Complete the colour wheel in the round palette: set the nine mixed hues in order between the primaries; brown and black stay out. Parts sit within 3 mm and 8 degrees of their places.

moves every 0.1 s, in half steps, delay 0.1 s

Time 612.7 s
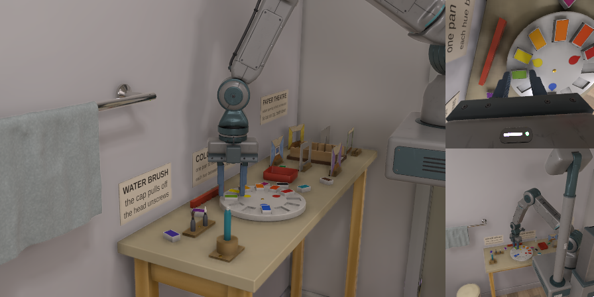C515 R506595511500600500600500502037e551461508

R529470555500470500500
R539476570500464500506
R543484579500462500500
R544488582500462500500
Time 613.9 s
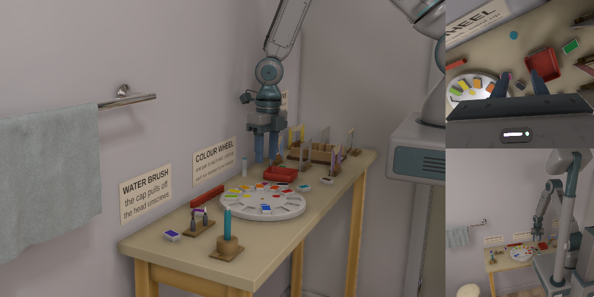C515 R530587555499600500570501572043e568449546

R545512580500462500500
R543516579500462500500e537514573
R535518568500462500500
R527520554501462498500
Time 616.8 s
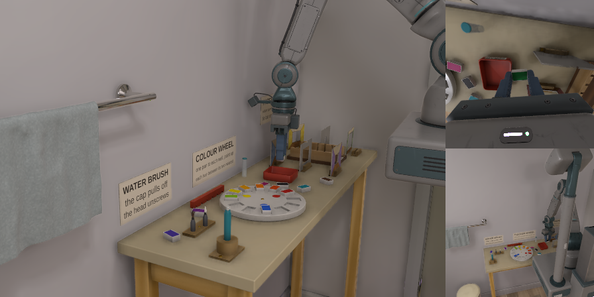C515 R540589570500600500534500594030e575450558

R451478395500526500500
R454486394498526499500
R454492394500526500500
R452496393499526502500
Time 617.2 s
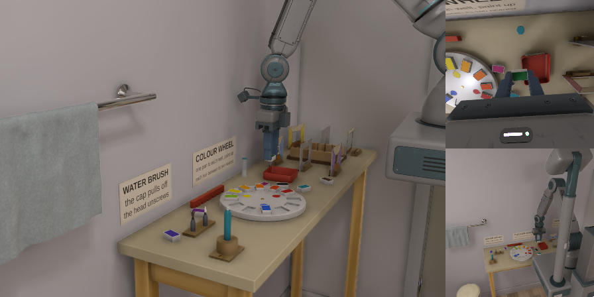C515 R530585548500600500551500586030e567447541

R452500393499526502500e469508428
R454504394500528500500e469514428
R454508394500528500500
R454512394499526502500
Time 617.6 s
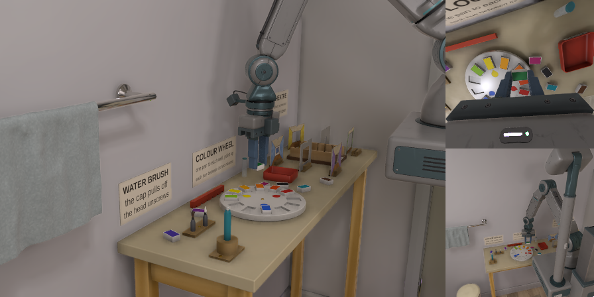C515 R520585526500600501567500574030e561450525

R456516398499526502500
R461520410500526500500
R468524430500526500500
R480524454499522502500
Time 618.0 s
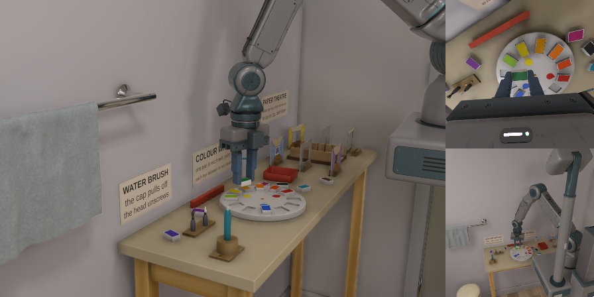C515 R510589506500600501580499560030e555456510

R490522476499516502500
R496514491
R498504499500504500500
hold
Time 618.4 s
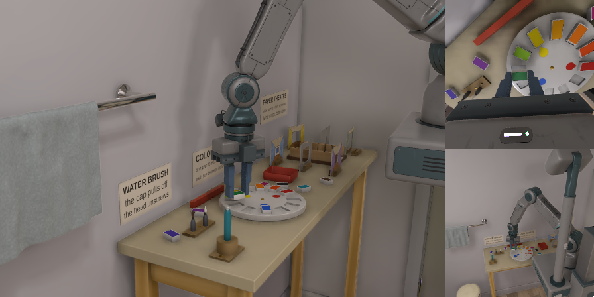C515 R508593501500600500586500551030e553459507

hold
R500510500
R500520500498500499500
R500522500
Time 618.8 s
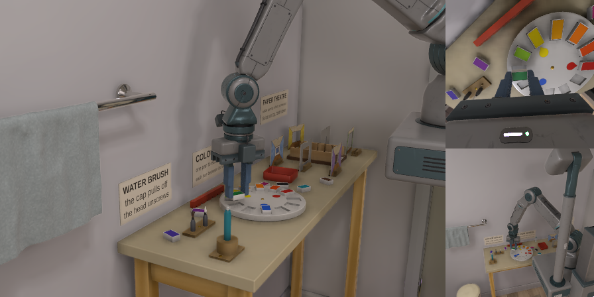C515 R508594501500600500586500551030e553459507

R499516502
R500510500
R500506500500500500507
hold
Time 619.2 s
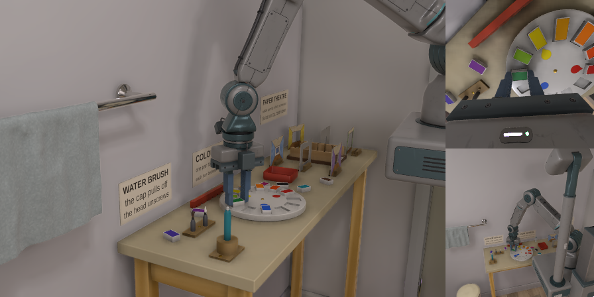C515 R508597501500600500586500551030e551462508

hold
hold
R500498500
R502488501
R503476504
